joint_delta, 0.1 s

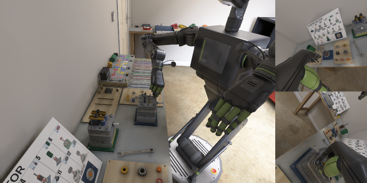R joints 66 55 -80 134 57 -55 2, 365 -89 131, 25 -5 -97, 24 97 1, 0, tips 14 36 124, 16 58 125, 6 44 68, -10 40 60, -21 40 54. L joints 54 71 -16 123 76 -102 37, 405 344 339, 0 0 -100, -100 0 0, 96, tips 15 12 123, 21 -106 124, 4 -106 125, -13 -107 122, -28 -104 102. Torso joints 445. Base. Camera 780 530 652, -36 -74 -56, -90 43 2

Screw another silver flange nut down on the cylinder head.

R455435518550300317802499t504513496i502489496m500500499r500501498l500500499 B500500500
